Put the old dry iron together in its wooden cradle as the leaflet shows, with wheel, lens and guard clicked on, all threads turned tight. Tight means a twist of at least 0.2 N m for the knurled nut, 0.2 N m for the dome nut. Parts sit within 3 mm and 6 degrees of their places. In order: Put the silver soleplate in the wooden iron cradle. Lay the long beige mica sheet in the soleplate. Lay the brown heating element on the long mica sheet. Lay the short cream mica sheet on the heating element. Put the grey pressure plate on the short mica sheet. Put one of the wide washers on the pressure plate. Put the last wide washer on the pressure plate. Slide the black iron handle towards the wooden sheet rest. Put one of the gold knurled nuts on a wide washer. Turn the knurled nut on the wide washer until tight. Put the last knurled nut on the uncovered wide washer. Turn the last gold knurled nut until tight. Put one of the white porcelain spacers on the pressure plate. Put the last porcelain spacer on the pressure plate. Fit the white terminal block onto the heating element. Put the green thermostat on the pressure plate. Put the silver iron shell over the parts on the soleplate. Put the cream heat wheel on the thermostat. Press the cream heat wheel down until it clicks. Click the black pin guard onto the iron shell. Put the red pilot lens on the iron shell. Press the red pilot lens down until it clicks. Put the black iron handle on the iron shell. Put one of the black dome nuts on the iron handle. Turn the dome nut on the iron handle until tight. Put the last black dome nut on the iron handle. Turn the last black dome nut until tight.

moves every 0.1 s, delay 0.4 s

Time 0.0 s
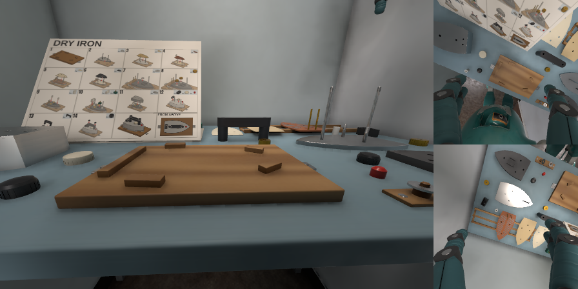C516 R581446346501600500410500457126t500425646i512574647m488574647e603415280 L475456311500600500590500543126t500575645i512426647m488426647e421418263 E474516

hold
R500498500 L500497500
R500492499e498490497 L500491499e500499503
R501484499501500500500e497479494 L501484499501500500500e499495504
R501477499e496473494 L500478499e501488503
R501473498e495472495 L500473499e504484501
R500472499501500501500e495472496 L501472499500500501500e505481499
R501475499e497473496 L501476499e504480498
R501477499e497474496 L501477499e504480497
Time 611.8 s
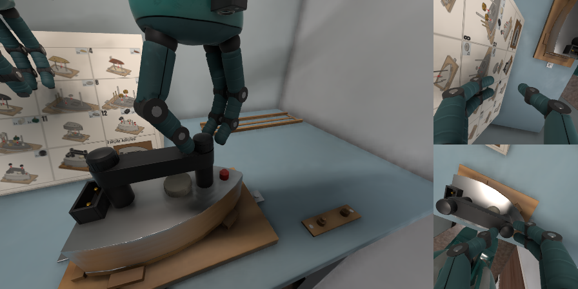C532 R496521287500600500557500582024t500479646i512520647m488520647e566435293 L429511311500600500548500412040t500530646i512473646m488472647e384445251 E492532

R501500501500445501500
R500500501500446500500
R500500500500449500500e502507502
R500500500500468500500
hold
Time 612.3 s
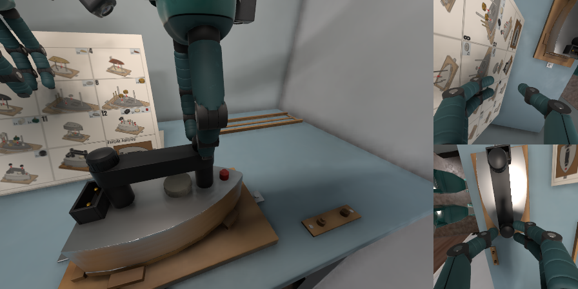C532 R497521287500600500458500591024t500479646i512520647m488520647e568440295 L429511311500600500548500412040t500530646i512473646m488472647e383445251 E492532

R500500500500498500500
R500500500
hold
Rt500504500i500495500m500495500
Rt500505500i500494500m500494500
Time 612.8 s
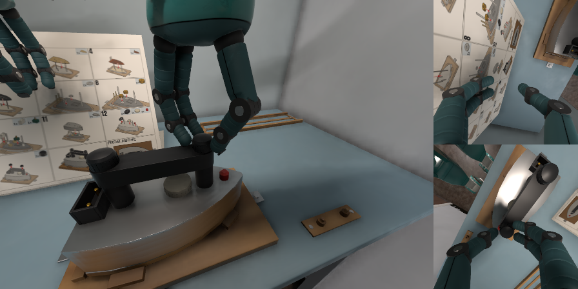C532 R497521287500600500420500560024t500479646i512520647m488520647e568442295 L429511311500600500548500412040t500530646i512473646m488472647e384445251 E492532

R500500500500501500500t500505500m500494500
R500500500500505500500t500501499i500498499m500498499
R501500500500511500500t500505498i500496498m500496498
R500501500500527500500t500509496i500493497m500493497
R500500500500544500500t500511496i500491497m500491497e498493498
R500500500500552500500t500509497i500493498m500493498
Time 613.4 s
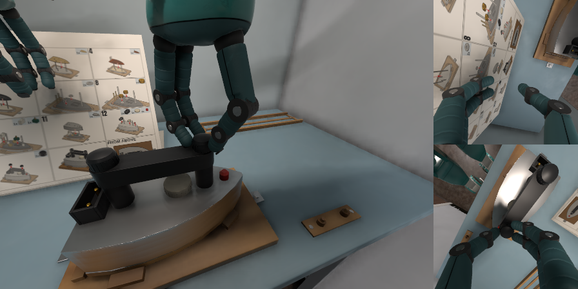C532 R497521287500600500421500562018t500482646i512517647m488517647e568442295 L429511311500600500548500412040t500530646i512473646m488472647e384445251 E492532

R499500500500553500500i500493498e496490497
R499499500500553499500
R500499500500553500500t500509497
R500500500500553500500e497490496
R500500501500553500500i500492497m500493497
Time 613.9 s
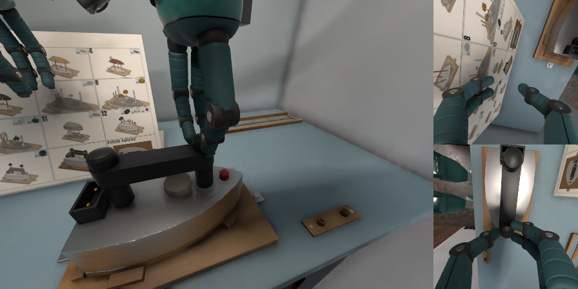C532 R497521287500600500478500598016t500483645i512516647m488516646e567438294 L429511311500600500548500412040t500530646i512473646m488472647e383445251 E492532

R500499501500553500500t500510496
R500500501500553500500e495489496
R500500501500553499500
R500499501500553499500
R500499501500553500500e495488494
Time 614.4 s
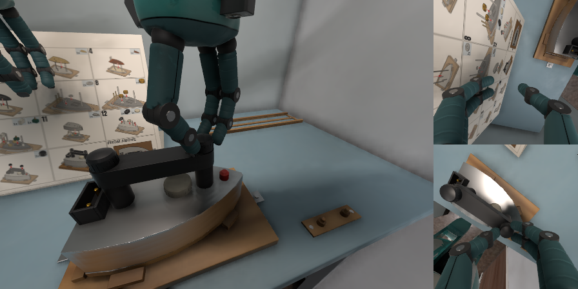C532 R496521287500600500571500571016t500482645i512516647m488515646e565434292 L429511311500600500548500412040t500530646i512473646m488472647e384445251 E492532

R501500502500554500500
R501499502500554500500e494487493
R501499501500553500500
R501499501500553499500
R501499501499553499500e491485491
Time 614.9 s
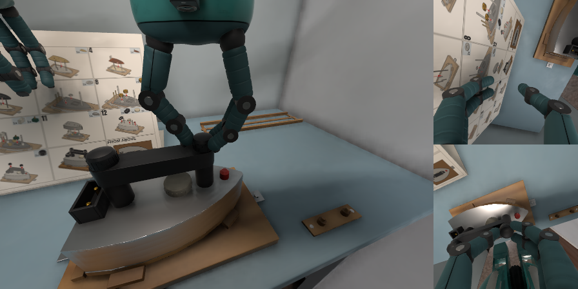C532 R496521288500600500598500478016t500482645i512515646m488516646e562427289 L429511311500600500548500412040t500530646i512473646m488472647e384444251 E492532

R501499501500553500500
R502499501500553500500
R502499501500553500500
R501499501500553500500
R501499501500553500500
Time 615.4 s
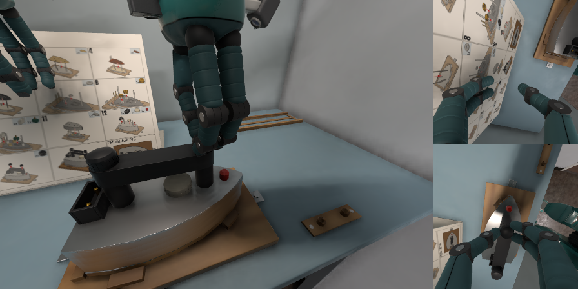C532 R496521288500600500534500406016t500483645i512516646m488516646e557420285 L429511311500600500548500412040t500530646i512473646m488472647e384445251 E492532

R501499501500550500500i500491497m500491497
R501499501500531500500
hold
hold
R500499501500500500500
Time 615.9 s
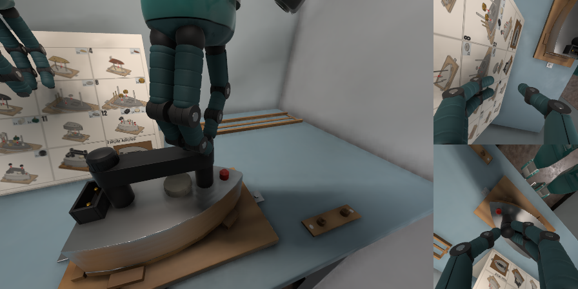C532 R497521288500600500440500420016t500484645i512517647m488517646e551413279 L429511311500600500548500412040t500530646i512473646m488472647e384445251 E492532

hold
hold
Rt500506498i500492497m500493498
Rt500502499i500497499m500498499
Rt500499500i500501500m500501500
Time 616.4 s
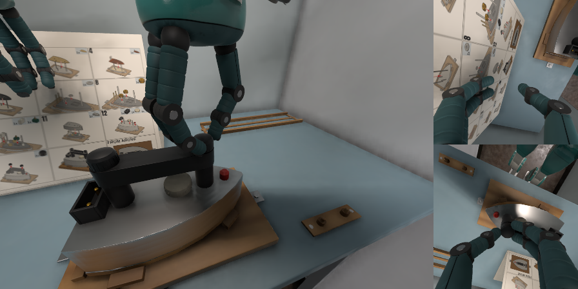C532 R497521288500600500426500433016t500484645i512517647m488517646e551412279 L429511311500600500548500412040t500530646i512473646m488472647e384445251 E492532

Rt500498500i500502500m500502500
Rt500497500i500503500m500503500
Rt500495500i500504500m500504500
R500500500t500495500i500504499
hold
Rt500498501i500501500
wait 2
R500496499t500499500
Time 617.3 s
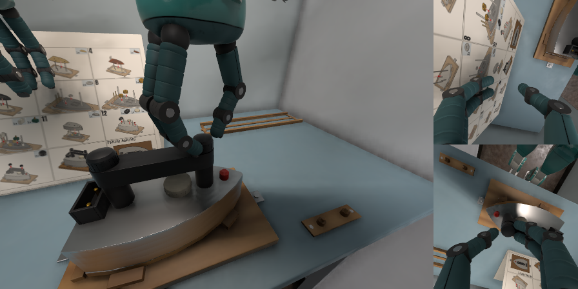C532 R497521288500600500426500433027t500478645i512523647m488523647e551412279 L429511311500600500548500412040t500530646i512473646m488472647e383445251 E492532

R500492499
R500491500
R500492500
hold
hold
hold
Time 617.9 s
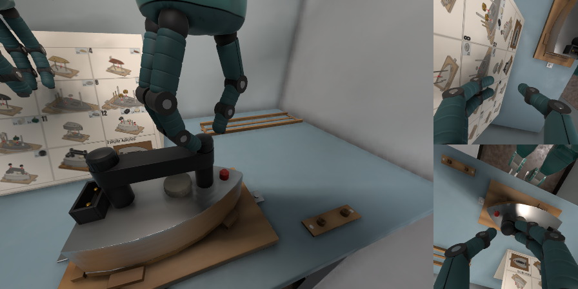C532 R497518288500600500426500433030t500476646i512523647m488523647e552411278 L429511311500600500548500412040t500530646i512473646m488472647e383445251 E492532

Rt500498501i500502501m500502501
Rt500485504i500514503m500515503
Rt500468504i500530503m500530503
Rt500460501i500543500m500544500
Rt500465497i500534498m500534498
Rt500480496i500524496m500524496
Rt500488497
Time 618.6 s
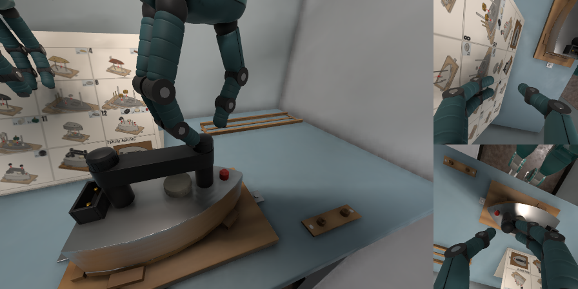C532 R497517288500600500426500433045t500468648i512531649m488531649e553410277 L429511311500600500548500412040t500530646i512473646m488472647e383445251 E492532

Rm500505498
Rt500497499i500502499
R499500500500495500500t500508499i500492499m500492499
R499500501500485500500t500512500i500488500m500489500
R499500501500479500500t500511499i500489499m500489499
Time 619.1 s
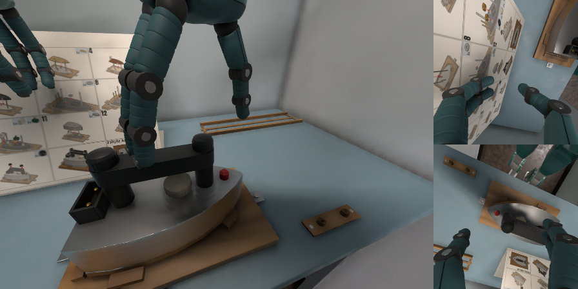C532 R497517288500600500426500433126t500427646i512573647m488573647e553410277 L429511311500600500548500412040t500530646i512473646m488472647e383445251 E492532

R500500500500477500500t500509499i500490499m500489499
R500500500500476500500t500507500i500489500m500489500
R500500500500477500500t500506500i500488500m500488500
R500500500500477500500t500506500i500488500m500487500e502504503
R500500500500477500500t500506500i500488496m500488496
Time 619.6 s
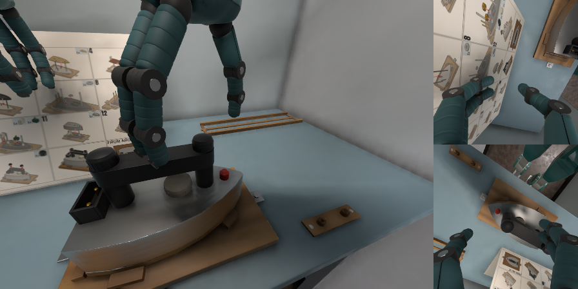C532 R497517288500600500444500417107t500437646i512561647m488561647e555413280 L429511311500600500548500412040t500530646i512473646m488472647e383445251 E492532

R500500499500477500500t500507500i500488491m500488491
R500500500500477500500t500508500i500487485m500487485
R500500500500477500500t500509498i500488488m500489488
R499500500500477500500t500510493i500489492m500490492
R499500500500477500500t500510490i500490497m500490497
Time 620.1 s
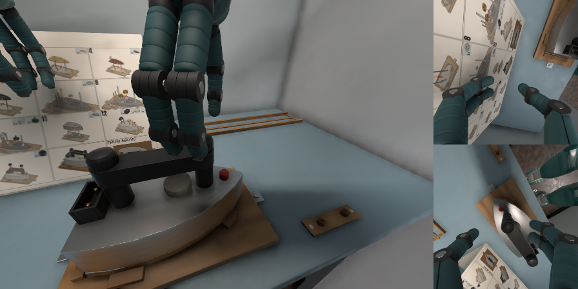C532 R497517288500600500485500401079t500447646i512543645m488543645e557416282 L429511311500600500548500412040t500530646i512473646m488472647e383445251 E492532

R500500500500477500500t500511486i500489499m500489499
R500500500500477500500t500511490i500495500m500495500
R500500499500477500500t500509494i500495500m500495500
R500500500500478500500t500507498
R500500500500477500500t500506499
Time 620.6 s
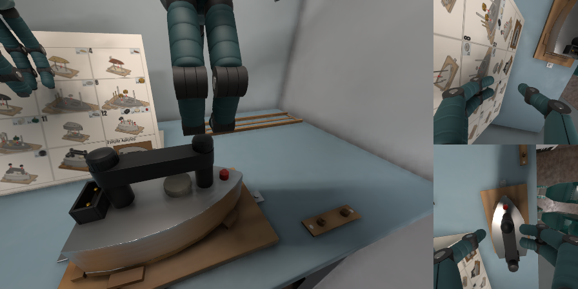C532 R497517288500600500529500404046t500462638i512525631m488525630e560420285 L429511311500600500548500412040t500530646i512473646m488472647e384445251 E492532

R500500500500477500500t500507500
R499500499500477500500t500504499i500499499
R500501499500477500500t500508497i500494498m500495498e501503502
R500500500500477500500t500501500i500499500m500499500
R500500500500477500500t500505498i500495498m500495498
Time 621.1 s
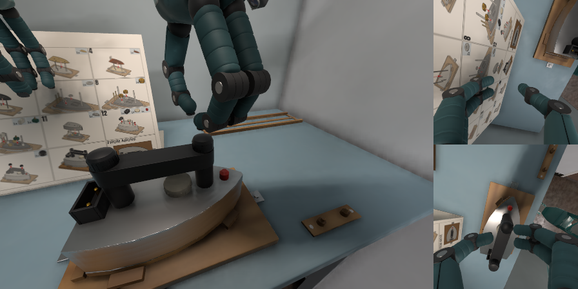C532 R497517288500600500567500426027t500475629i512519631m488519630e562423287 L429511311500600500548500412040t500530646i512473646m488472647e383445251 E492532

R499500500500477501500t500500501i500503501m500502501
R500500499500477500500t500500501
R500500500500477500500
R500500500500477500500
R500500500500477500500
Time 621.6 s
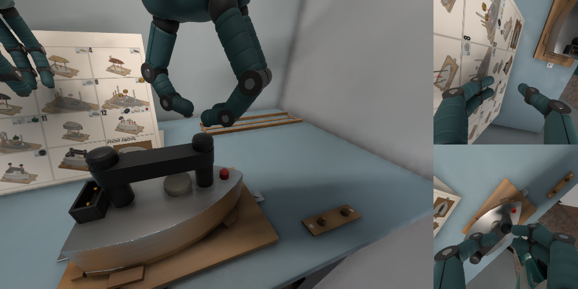C532 R496517288500600500592500461017t500481628i512515629m488516629e563426289 L429511311500600500548500412040t500530646i512473646m488472647e383444251 E492532

R500500500500477500500e502502501
R500500500500477501500
R500500499500477501500
R500501499500477500500
R500500500500482500500
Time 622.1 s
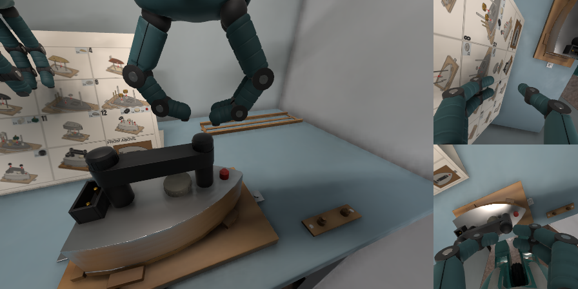C532 R496517288500600500600500505020t500481629i512518630m488518630e565429290 L429511311500600500548500412040t500530646i512473646m488472647e383444251 E492532

R500500500500492500500
hold
R500500500
hold
R500502500
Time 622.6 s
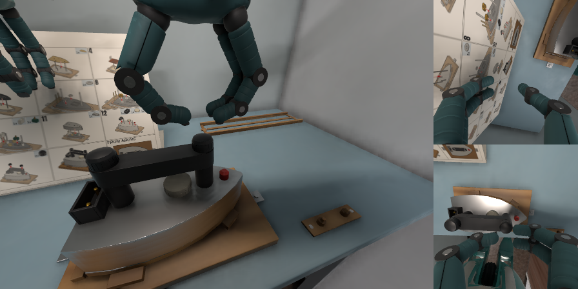C532 R496517288500600500591500541020t500481629i512518630m488518630e566431291 L429511311500600500548500412040t500530646i512473646m488472647e383445251 E492532

R500507500
R500512500
R500515500
R500514500
R500510500
R500505500
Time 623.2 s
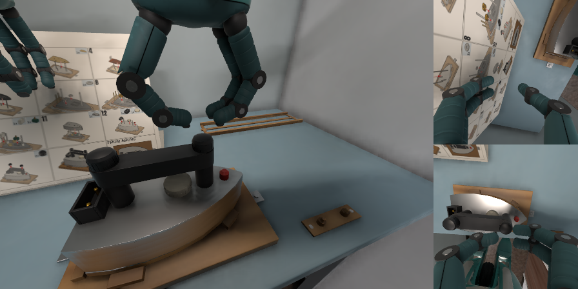C532 R496519288500600500591500542020t500481629i512518630m488518630e565433292 L429511311500600500548500412040t500530646i512473646m488472647e383445251 E492532

R500502500
hold
hold
hold
Ri500495500m500495500
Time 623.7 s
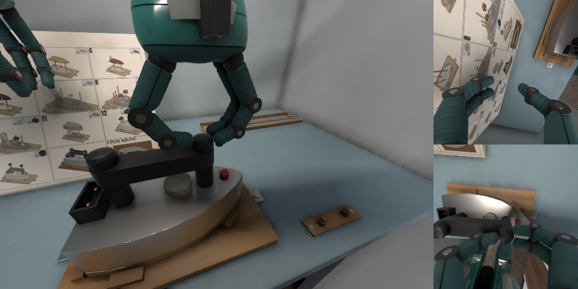C532 R496524288500600500591500541020t500481629i512518630m488518630e564435293 L429511311500600500548500412040t500530646i512473646m488472647e383445251 E492532

R500500499
hold
Rt500504499i500498499m500498499
Rt500512494i500492495m500492495
R499501500500502500500t500519488i500486491m500486491
R499501500500510500500t500520487i500483489m500484490e497495498
R500500500500520500500t500520487i500481489m500483490
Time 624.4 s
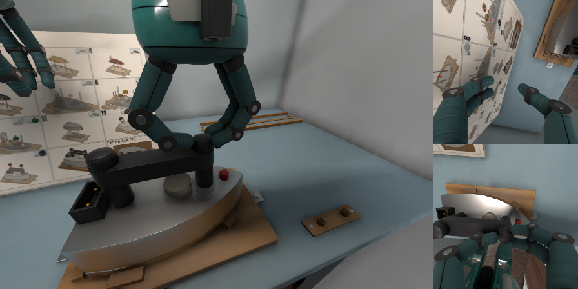C532 R496524287500600500591500541017t500481629i512516631m488515631e564435293 L429511311500600500548500412040t500530646i512473646m488472647e383445251 E492532

R500500500500524500500
R500500500500525499500t500520487
R500500500500525499500
R500501500500525500500
R500501500500525500500
R500501501500525500500
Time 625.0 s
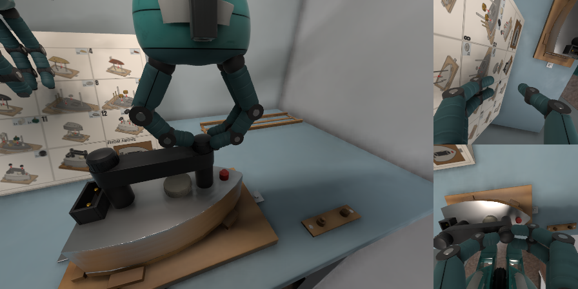C532 R496525287500600500599500514016t500483629i512516631m488515630e563433292 L429511311500600500548500412040t500530646i512473646m488472647e384445251 E492532

R500501501500525500500e496493497
R500501501500525500500
R500501501500525499500
R500500501500525500500
R501500501500525500500
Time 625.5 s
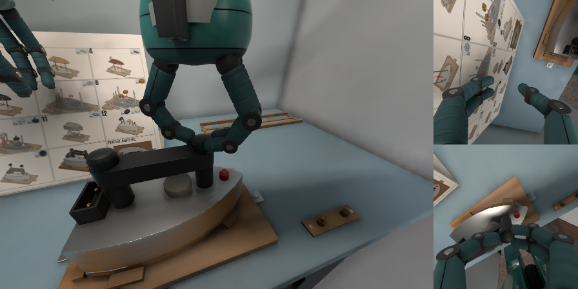C532 R496525288500600500594500467016t500483629i512516631m488515631e562431291 L429511311500600500548500412040t500530646i512473646m488472647e384445251 E492532

R501501501500525500500
R501501501500525500500
R501501501500525500500
R501501501499526499500e495492496
R501501501499526499500
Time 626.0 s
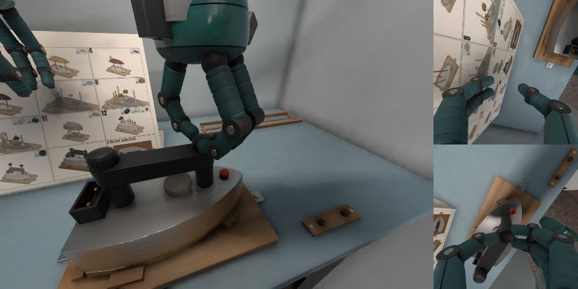C532 R496524288500600500569500428016t500483629i512516631m488515631e560428290 L429511311500600500548500412040t500530646i512473646m488472647e383444251 E492532

R500501500500526500500
R500501500500525500500m500480489
R499501500500525500500
R498501500500525500500
R497501501500525500500i500487490m500479487
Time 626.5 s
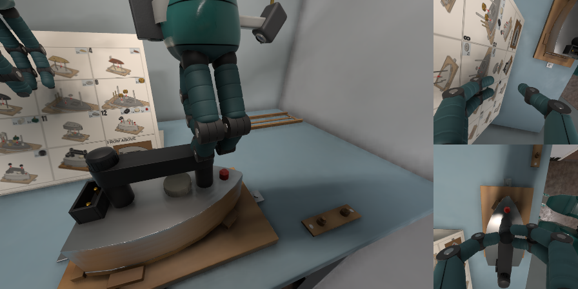C532 R497524288500600500529500404015t500483629i512514631m488517631e558424288 L429511311500600500548500412040t500530646i512473646m488472647e383445251 E492532

R497501501500526500500
R497500501500526500500
R497500501501524500500
R496500501501515500500i500490493m500477486
R496500502t500521486i500491495m500475485
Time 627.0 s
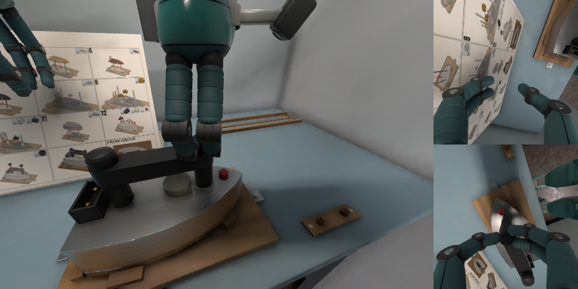C532 R497524288500600499484500401014t500483629i512511630m488518632e556421286 L429511311500600500548500412040t500530646i512473646m488472647e383445252 E492532

hold
hold
R499500500500500500500i500492497
hold
R499501501
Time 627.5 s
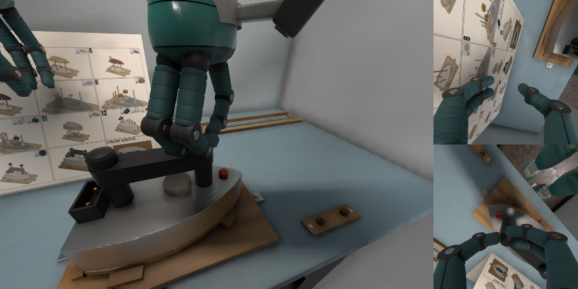C532 R498524287501600500457500410011t500484629i512507627m488518632e554419285 L429511311500600500548500412040t500530646i512473646m488472647e383444252 E492532

hold
R500500500500500500500
Ri500494498m500474484
hold
Rt500520484i500502502m500473482
Rt500515490i500502502m500480489
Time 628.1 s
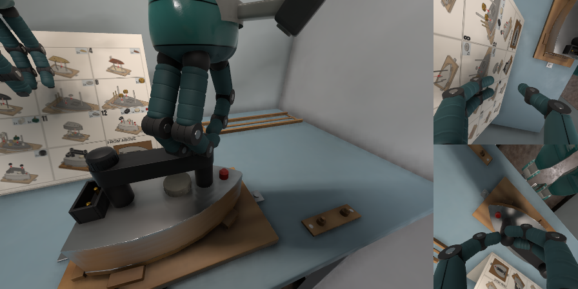C532 R498524287501600501456501410010t500485630i512505627m488519632e555419284 L429511311500600500548500412040t500530646i512473646m488472647e383444251 E492532

R497501501t500505497i500501500m500493497
R496501502499500501500t500499500m500501500
Rt500497500i500502500m500502500
R496501502500496500500t500496500i500504500m500503500
R496501501500480500500t500495500i500507501m500504500
R496501501500465501500i500516504m500504499
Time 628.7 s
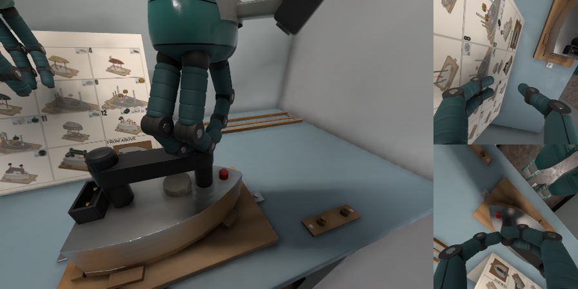C532 R498524287500600500457500410009t500485630i512501625m488519632e555419285 L429511311500600500548500412040t500530646i512473646m488472647e383444251 E492532

R496500501500460501500t500499500i500519507m500500499
R496500501501462500500i500521508m500496499
R497501500501476500500i500518508m500495499
R499501500500492500500i500506503
Ri500496500
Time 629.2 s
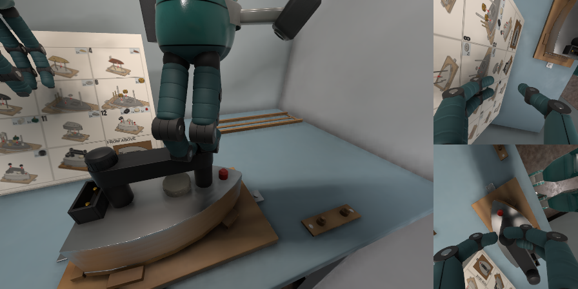C532 R497524288500600499497499400021t500479630i512511625m488524632e558423287 L429511311500600500548500412040t500530646i512473646m488472647e383444251 E492532

hold
Rt500505500i500494499m500495500
Rt500504500i500494499
R499500499i500494499m500498500
Rt500498499i500494499m500500499
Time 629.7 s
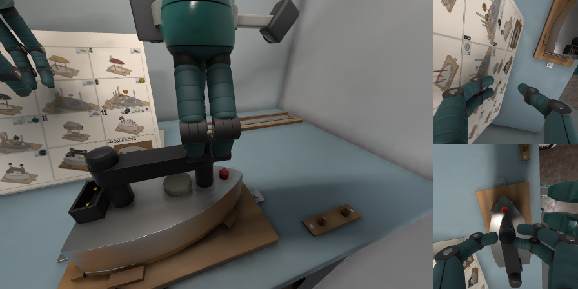C532 R497524288500600500518500402023t500480630i512522632m488519631e558425288 L429511311500600500548500412040t500530646i512473646m488472647e383444251 E492532

Ri500495500
R500500500t500504497i500497498m500495498
Rt500513493i500492495m500489495
Rt500514493i500492495m500489495
Rt500510495i500493496m500490496
Rt500512493i500491495m500488494
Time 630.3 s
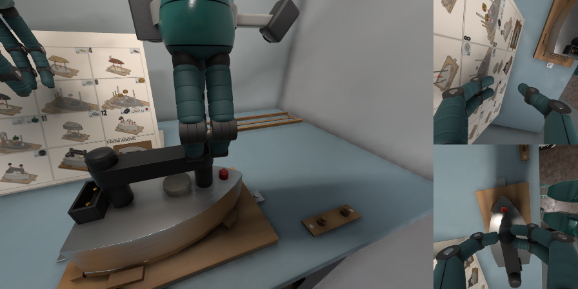C532 R496524288500600500518500402018t500480629i512515631m488517631e558425288 L429511311500600500548500412040t500530646i512473646m488472647e383444251 E492532

Rt500514492i500489494m500486493
hold
R500500500500502500500t500515492i500488494m500485493
R500500500500510500500
R500501500500517500500t500515491i500487493m500484492
R499501500500520500500t500517489i500486491m500482489
R499501500500520500500t500519488i500485490m500480488e492493495
R499501500500515500500t500520487i500485490m500479487
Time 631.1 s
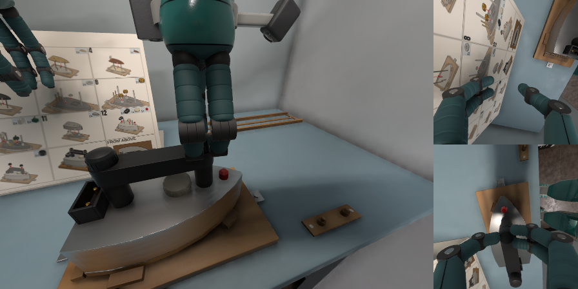C532 R497524288500600500512500401015t500483629i512514631m488517631e558424288 L429511311500600500548500412040t500530646i512473646m488472647e383444251 E492532

R499500500500494500500
hold
hold
R499500500500500500500
hold
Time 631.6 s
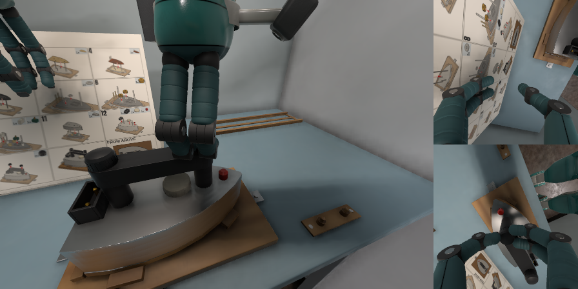C532 R497524288500600500492500400014t500483629i512513631m488517631e557422287 L429511311500600500548500412040t500530646i512473646m488472647e383445251 E492532

R499500500500502500500
R499500500500508500500
R499500500500514500500
R499500500500516500500
R499500501500514500500
R498500501499509500500
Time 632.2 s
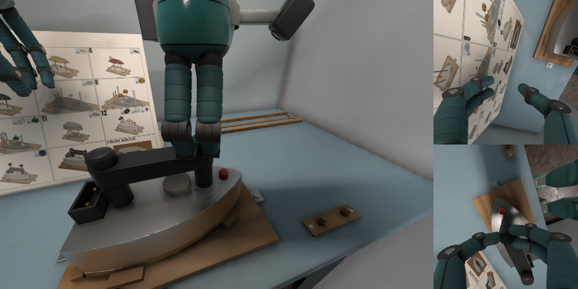C532 R497524288500600500492500400014t500483629i512513631m488517631e557422286 L429511311500600500548500412040t500530646i512473646m488472647e383444251 E492532

R498500501i500487491m500478486
R498500501500501500500
hold
hold
R498500501500508500500
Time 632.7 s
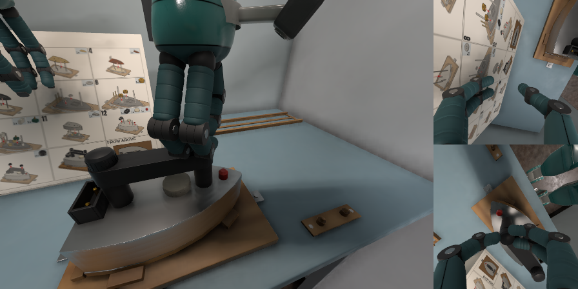C532 R497524288500600500472500404014t500484629i512511630m488518631e556421286 L429511311500600500548500412040t500530646i512473646m488472647e383445251 E492532

R498500501500513500500
R498500501500510500500
Rt500519487i500489492m500477485
hold
hold
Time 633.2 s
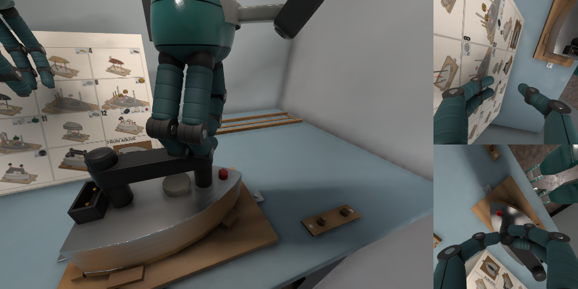C532 R497524287500600500466500406013t500484630i512511630m488518631e555420285 L429511311500600500548500412040t500530646i512473646m488472647e383445251 E492532

R498500502500508500500
R498500502500513500500
R497500502500510500500t500521487i500490495m500475484
Ri500493498
hold
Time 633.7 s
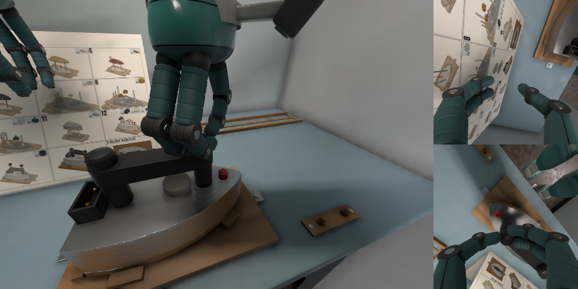C532 R497524287500600500459500409013t500484630i512510629m488518631e555419285 L429511311500600500548500412040t500530646i512473646m488472647e383445251 E492532

hold
R495501504t500516490i500496499m500479488
R494502505499501501500t500506497i500498500m500492497
R493502505t500499500i500501500m500501500
R494502505500497501500t500498500i500502500m500502500
R494502504500480500500t500496500i500504500m500503500
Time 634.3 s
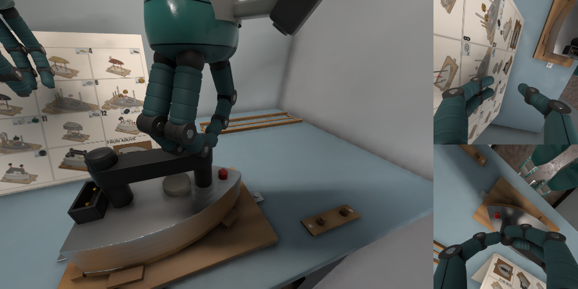C532 R497524287500600500449500414010t500485630i512506628m488518632e554419284 L429511311500600500548500412040t500530646i512473646m488472647e383445252 E492532

R493502504500463500500t500495500i500505501m500504500
R493501504500454501500
R494500504500455501500i500503502m500501500
R495500503500471501500m500498500
Rm500497500
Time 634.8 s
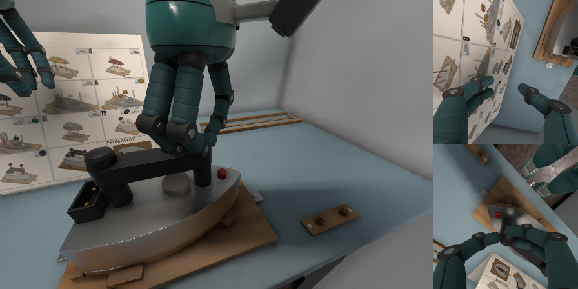C532 R497525288501600499467500406016t500481630i512508626m488521632e556422287 L429511311500600500548500412040t500530646i512473646m488472647e383445252 E492532

Ri500496499
Ri500495498
Rt500506500i500501501m500495499
R497501501m500494499
Rm500494499
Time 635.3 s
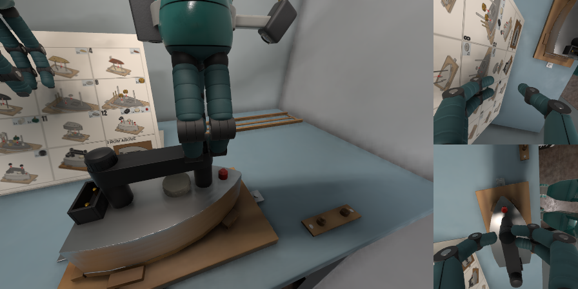C532 R496524288500600499518499402023t500478630i512516629m488520632e558426289 L429511311500600500548500412040t500530646i512473646m488472647e383444251 E492532

Rt500499499m500499499
R498500501t500506495i500493497m500493496
Rt500514490i500487493m500487492
R498500501500501500500t500520487i500482490m500482490
R498500501500508500500t500518488
R498500501500516500500i500481490
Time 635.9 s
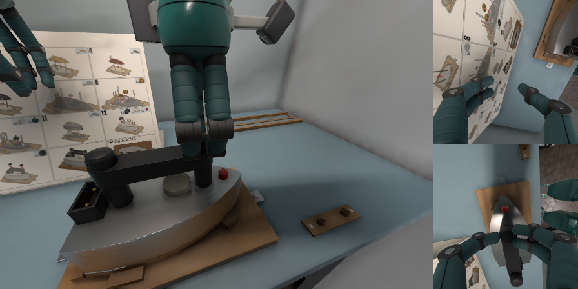C532 R496525288500600499518499402017t500483629i512518630m488517631e558426289 L429511311500600500548500412040t500530646i512473646m488472647e383444251 E492532

R498500501501521500500m500482490
R498500501501521500500
R499500500499492500500m500481489
hold
hold
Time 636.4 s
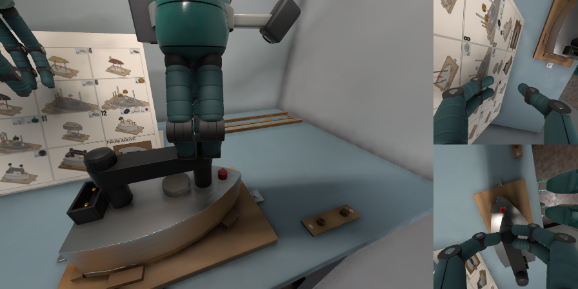C532 R496524288500600500499500400015t500484628i512516630m488517631e557424288 L429511311500600500548500412040t500530646i512473646m488472647e383444251 E492532

hold
hold
R499501501500506500500
R499501501500513500500t500518489i500482488
R499501500500516500500
